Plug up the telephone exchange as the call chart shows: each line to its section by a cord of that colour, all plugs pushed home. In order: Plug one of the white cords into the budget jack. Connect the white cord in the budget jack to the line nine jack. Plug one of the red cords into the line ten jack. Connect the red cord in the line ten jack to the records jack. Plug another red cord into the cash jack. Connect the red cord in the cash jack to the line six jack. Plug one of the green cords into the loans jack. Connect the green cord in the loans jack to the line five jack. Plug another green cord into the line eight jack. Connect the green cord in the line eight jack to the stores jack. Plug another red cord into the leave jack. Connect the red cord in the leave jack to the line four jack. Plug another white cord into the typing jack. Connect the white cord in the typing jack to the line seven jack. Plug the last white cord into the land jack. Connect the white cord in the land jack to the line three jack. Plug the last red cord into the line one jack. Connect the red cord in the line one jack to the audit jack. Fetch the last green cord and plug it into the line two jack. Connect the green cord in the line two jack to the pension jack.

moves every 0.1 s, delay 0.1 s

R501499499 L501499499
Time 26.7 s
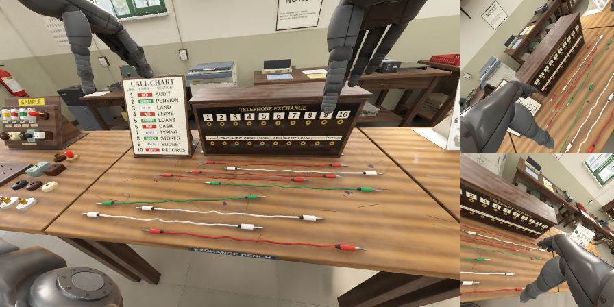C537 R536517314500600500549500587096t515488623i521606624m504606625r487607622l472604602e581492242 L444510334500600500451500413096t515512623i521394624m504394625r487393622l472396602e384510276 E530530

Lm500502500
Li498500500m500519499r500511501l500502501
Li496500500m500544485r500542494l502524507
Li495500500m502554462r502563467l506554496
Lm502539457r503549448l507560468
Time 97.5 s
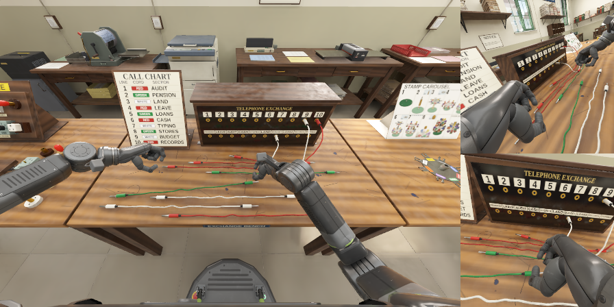C547 R522625346451586511523500597007t518531606i518563608m507544574r490540566l479539560e587622265 L432613345553585502447535423007t518469606i518437608m507456574r490460566l478461560e366564257 E500546

R500509518
R499515530
R498518540
R498522548
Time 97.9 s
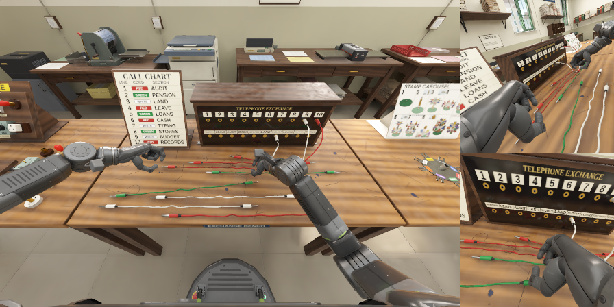C547 R521630358451586511523501597007t518531606i518563608m507544574r490540566l479539560e583621270 L432613345553585502447535423007t518469606i518437608m507456574r490460566l478461560e366564257 E500546

R498524551501499500500
R499523547
R499519539
R499514529
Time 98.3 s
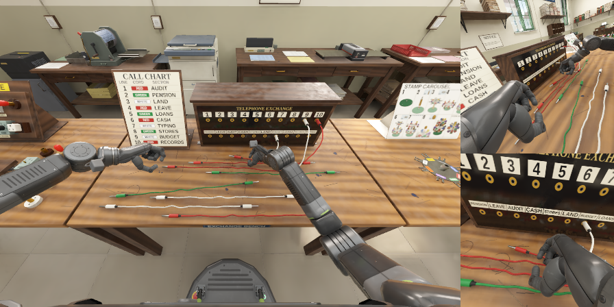C547 R520640376450586511522501598007t518531606i518563608m507544574r490540566l479539560e577618280 L432613345553585502447535423007t518469606i518437608m507456574r490460566l478461560e366564256 E500546

R499509519
R500503509
hold
hold
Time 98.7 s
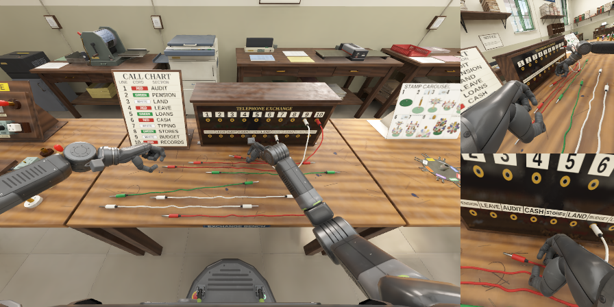C547 R519642382451586511522500598007t518531606i518563608m507544574r490540566l479539560e574616283 L432613345553585502447535423007t518469606i518437608m507456574r490460566l478461560e366564256 E500546

R501499499
hold
R496503502t500502499i500498499
R489509507t500505498i501496498m500500498r500501498l500500499
R484513510t500501500i500499500m499500500r500501500l501500500
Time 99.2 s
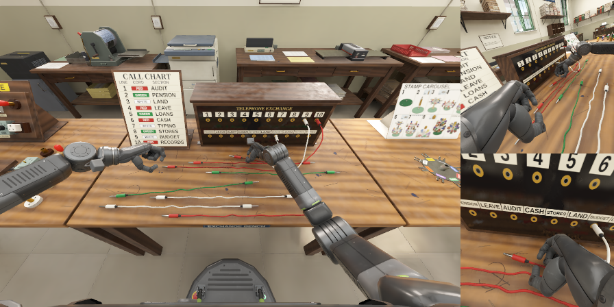C547 R517644383450586511522500598004t518533605i518561607m507544573r490540566l479539559e572616284 L432613345553585502447535423007t518469606i518437608m507456574r490460566l478461560e366564256 E500546

R487514509500499500500t500503499i500497499m500500499r500500499l500500499
R492515505t500499501i500501501m500500501r500500501l500500501
R497514501m500500501
R500511499t500498501r500500501
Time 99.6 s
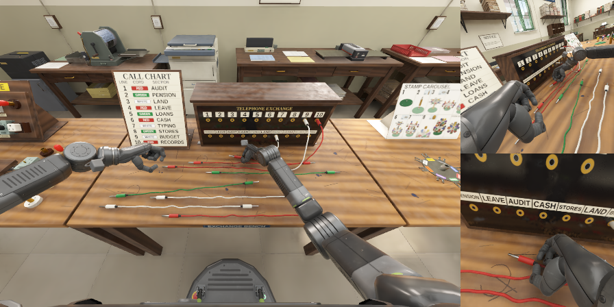C547 R513651386450586510521500598003t518534606i518561607m506543574r490540566l479539560e568616286 L432613345553585502447535423007t518469606i518437608m507456574r490460566l478461560e366564256 E500546

hold
hold
Rt499499501
Rt499504501i500496501
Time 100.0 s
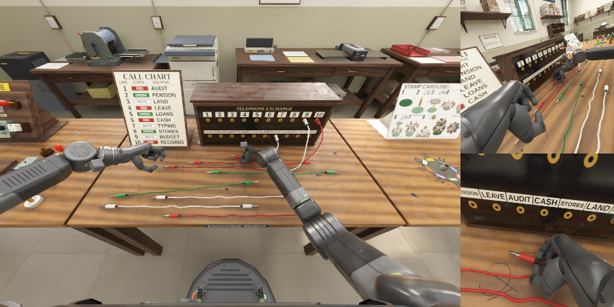C547 R513651386450586511521500598003t518534606i518561607m506543574r490540566l479539560e567616286 L432613345553585502447535423007t518469606i518437608m507456574r490460566l478461560e366564257 E500546

hold
Ri500495500
R501503499i500495500
Ri500495500
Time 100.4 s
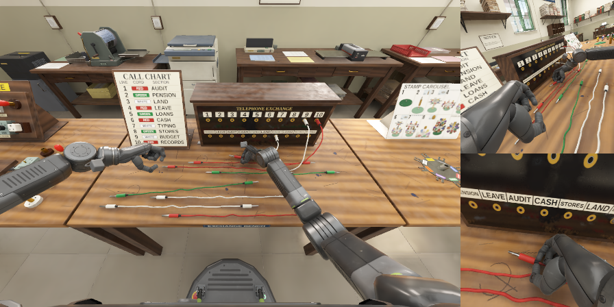C547 R513651386450586511521500598000t518536607i518556608m506543574r490540566l479539560e567616286 L432613345553585502447535423007t518469606i518437608m507456574r490460566l478461560e366564257 E500546

Rt500500499i501498499l500500499
Rt500505497i501494497m500500498r500500497l500500498
Rt501509495i502492495m500500497l501500497
R501501499m500500497r500500497
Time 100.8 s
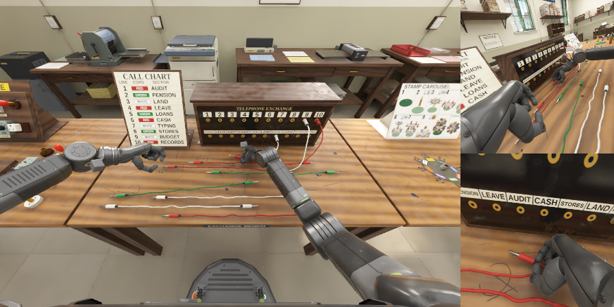C547 R513651386450586511521500598000t518536606i519554607m506543572r490540564l479539558e567616286 L432613345553585502447535423007t518469606i518437608m507456574r490460566l478461560e366564257 E500546

R501497499t500509496i501493496m500500497r500500497l501501497
R501491500m500500497r500500497e506496503
R501485500t500507497m500500497r500500497l500500498e510494505
R501479500t500504498i501496498m500500497r500500497l500500498
